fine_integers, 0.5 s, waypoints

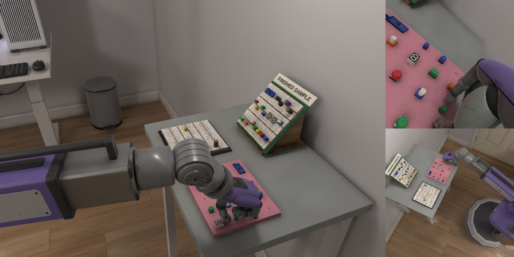R 724 74 829, 0 0 -100, 96 29 0, 11, tips 15 26 122, 15 69 123, 6 36 87, -9 31 78, -18 32 70. Camera 597 -387 1379, 5 83 -56, 100 -7 -1
72359,7355,82865,18720,25214,-23,1137,1501,2622,12175,1516,6869,12280,626,3649,8680,-884,3148,7828,-1816,3219,7004

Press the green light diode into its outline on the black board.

72299,7367,82784,18602,25249,88,0,1509,3564,12181,1654,5977,12120,621,3657,8680,-910,3062,7712,-1763,3270,7022
